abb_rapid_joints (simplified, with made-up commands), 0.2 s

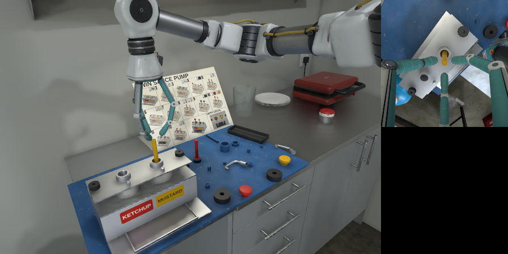R joints 67 67 -51 96 -98 108 74, 487 -374 238, 0 0 -100, -67 75 0, 30, tips 0 -21 199, 19 11 199, -19 11 199. Torso joints 499. Base. Camera 381 203 525, 1 -90 -43, -100 2 -6
MoveAbsJ [66.7,66.5,-51.1,96.3,-97.9,107.8,73.6], v10, fine, tool0;
g_MoveTo 30.0;
Set_thumb [0.0,-21.2,199.0];
Set_index [18.6,11.1,199.4];
Set_middle [-18.5,10.6,199.3];
Set_torso [498.8];
Set_base [0.0,0.0,0.0];

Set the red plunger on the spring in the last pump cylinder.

MoveAbsJ [64.7,71.8,-50.2,97.4,-96.1,106.1,70.2], v150, fine, tool0;
g_MoveTo 30.3;
Set_thumb [0.0,-21.3,199.0];
Set_index [18.7,11.5,199.4];
Set_middle [-18.7,11.1,199.2];
